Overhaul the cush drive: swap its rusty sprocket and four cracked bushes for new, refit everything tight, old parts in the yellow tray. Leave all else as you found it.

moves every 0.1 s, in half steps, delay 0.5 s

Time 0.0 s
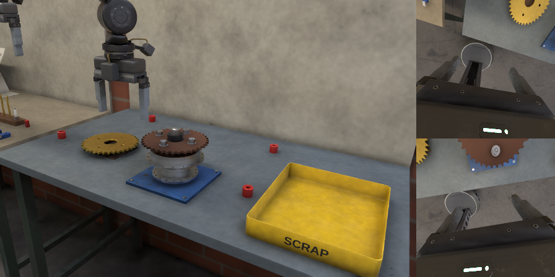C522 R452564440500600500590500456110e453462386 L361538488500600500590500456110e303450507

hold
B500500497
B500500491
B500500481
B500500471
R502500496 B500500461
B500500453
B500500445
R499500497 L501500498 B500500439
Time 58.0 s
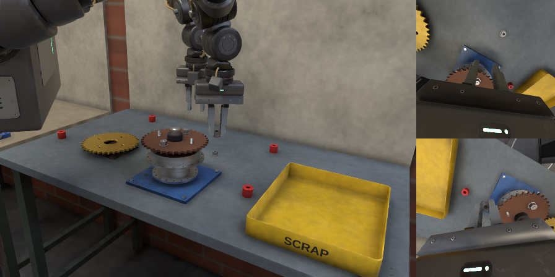C522 R509577441500600500400500500016e504477388 L492578497500600501597500475030e456481541

R504620495499590497500 L499498488
R497606501501574498500e505588509
R497584503501556498500e500566511 L498500499
R499556502501532498500
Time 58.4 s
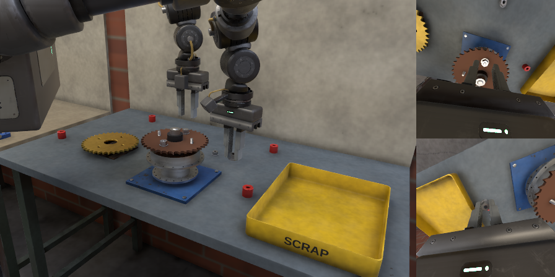C522 R518589431499600500426499567016e510488377 L487578482500600500588500453030e462480531

R499538502
R500518500
R500510500500498500514
R499504502
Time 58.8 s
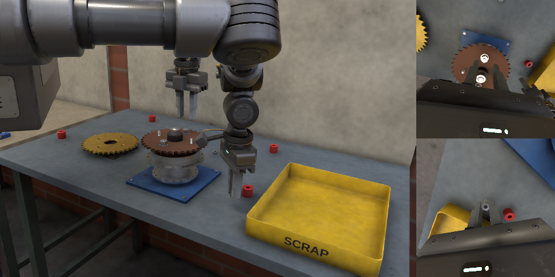C522 R519612429499600500476500597016e513509378 L487578479500600500587500450030e463480528

hold
hold
hold
hold
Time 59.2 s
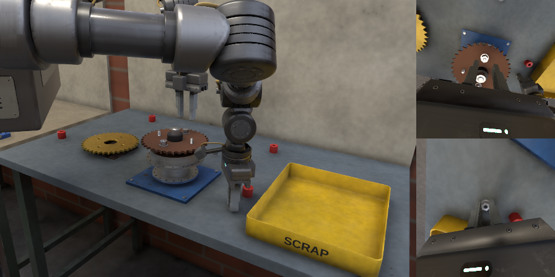C522 R519620429500600500485500599016e512516379 L487578479500600500587500450030e463480528

R500472500500510500500 L497522503e505510498
R500446500500522500500 L496542505
R501430498500552500500 L497548503
R500428496500580500500 L498540499
R499418488500590500500 L501526498
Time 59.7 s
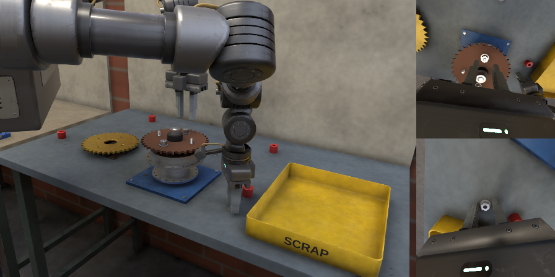C522 R519620430500600500485500599030e512516379 L487578479500600500587500450030e463480528

R497410477499590502500e500438470 L500516500
R495402461499584502500e495414461 L500508500
R494398449500576500500e489404449
R491412450499562502500e488426447
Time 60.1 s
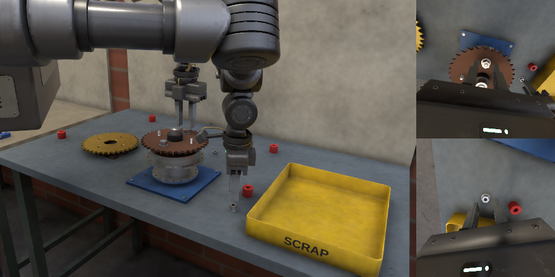C522 R519609429500600500511500599030e513511377 L486585480500600500587500451030e465484528

R495434463499546502500e488444462 L498498499500500500470
R498466479499526502500e492470483
R501488494e496486494
hold
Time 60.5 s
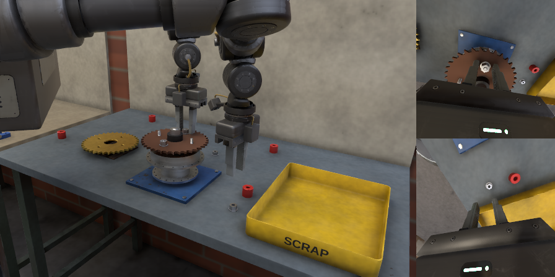C522 R518590424500600500568499574030e513499369 L487589480500600500587500451030e466487528

L499500502
hold
hold
L499500502500452500500
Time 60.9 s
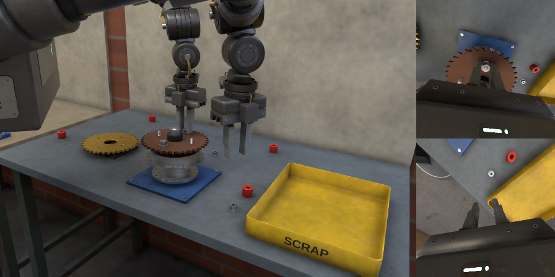C522 R517578417500600500586500552030e510487361 L486589480500600500587500451016e466487528

L499500502500404500500
L499500502500382500500e501514503
L500500500500382500500
L500500500500382500500
L500500500500382500500
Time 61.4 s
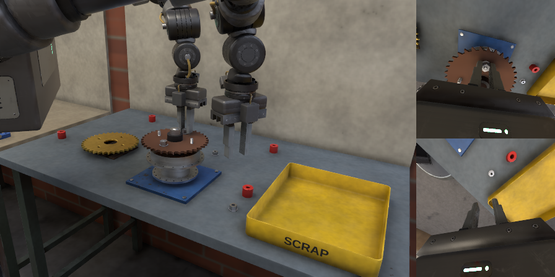C522 R517578417500600500585500552030e510486361 L486589480500600500588500453016e466487528

L500500500500380500500
L500500500500380500500e500510504
L501500503500380500500
L501500503500382500500e499508506
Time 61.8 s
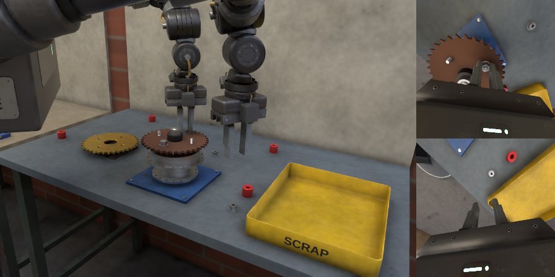C522 R517578417500600500585500552030e510486361 L486589480500600500594500534016e466490529

L501500503500380500500e499496502
L501500503500382500500
L501500503500380500500e499504502
L501500503500380500500e500502500
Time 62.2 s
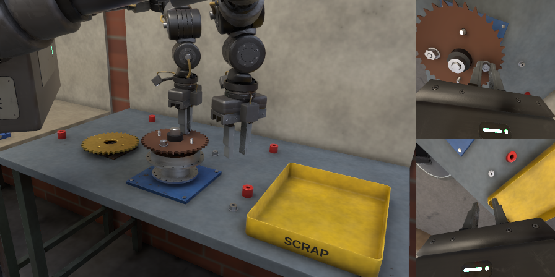C522 R517578417500600500585500552030e510486361 L486589479500600500536500593016e466494530

L501500503500380500500e500488496
L501500503500380500500
L501500503500382500500
L499500502500380500500e500504500
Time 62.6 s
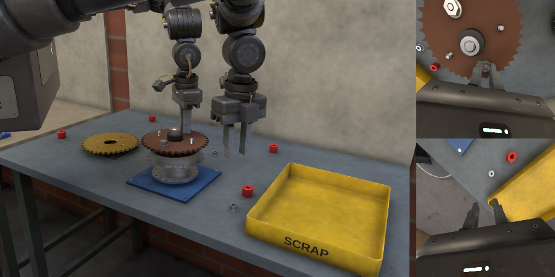C522 R517578417500600500585500552030e510486361 L486589479500600500453500588016e466494531

L499500502500380500500e500488496
L499500502502382501500
L498500504502382501500e500506504
L498500504500380500500
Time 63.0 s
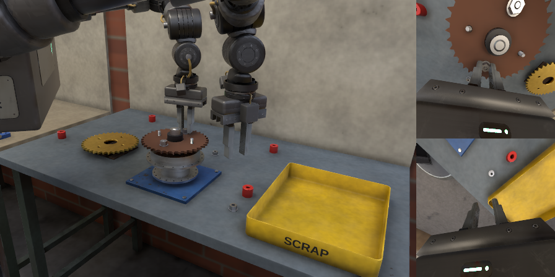C522 R517578417500600500585500552030e510486361 L486588479500600500402500521016e466494531

L499500502500382500500e500492496
L499500502500390500510
L499500502500428500500e500490496
L499500502500472500500
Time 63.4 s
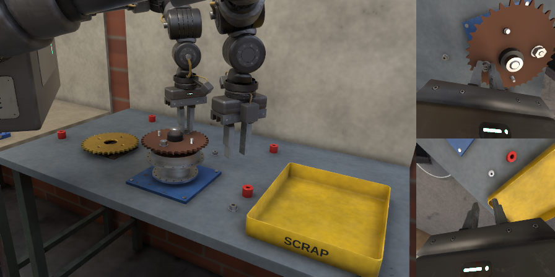C522 R517578417500600500585500552030e510486361 L486588479500600500420500440016e466494531

hold
L498500499500508500500
L498500499500550500500
L500500500500594500500
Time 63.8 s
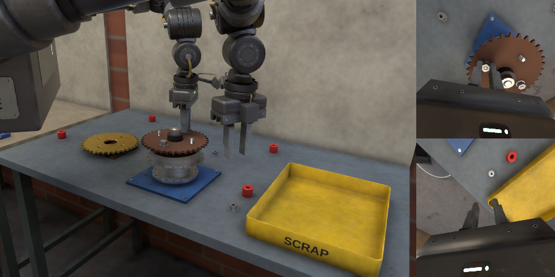C522 R517578417500600500585500552030e510486361 L487588479500600500488500401016e466494531

L500500500500616500500
L500498500500620500500e500480491
L498498499500620500500
L498500499500620500500
